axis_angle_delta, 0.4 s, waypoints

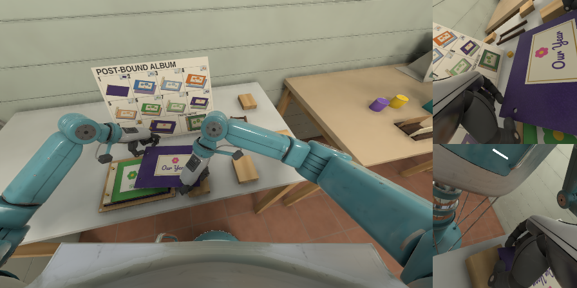R 310 66 893, 0 0 -100, -71 71 0, 18, tips 18 24 106, 18 69 108, 7 45 62. L 446 261 894, 0 0 -100, -71 70 0, 18, tips 16 -24 107, 17 -68 108, 6 -45 63. Base. Head 0 54. Camera 139 0 1362, 58 0 -81, 0 -100 0

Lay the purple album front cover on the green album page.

right position: 0.0 0.2 0.1; rotation: 0.71 -0.51 -0.49 0.2; gripper: 0.3; thumb: -0.2 0.4 -0.2; index: 0.0 -0.5 -0.2; middle: 0.0 0.0 0.0
left position: -0.2 -0.2 0.0; rotation: -0.47 0.18 -0.86 0.2; gripper: 0.3; thumb: 0.3 -0.5 -0.2; index: 0.1 0.4 -0.1; middle: 0.0 0.0 0.0
base: 2.0 1.0 10.0
